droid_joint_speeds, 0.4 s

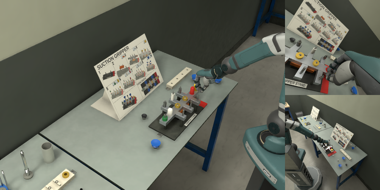R joints 73 0 138 2 1, 201 -401 975, 2 -5 -100, 29 -96 5, 6, tips 15 35 124, 24 56 126, 6 56 125. Torso joints 593. Base. Camera 898 680 1906, -27 -74 -62, -95 31 5

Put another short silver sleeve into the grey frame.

[0.00, 0.03, 0.01, -0.05, -0.02, 1.00, 0.000, 0.000, 0.000, 0.000, 0.000, 0.000, 0.000, 0.000, 0.000, 0.000, 0.000, 0.000, 0.000]
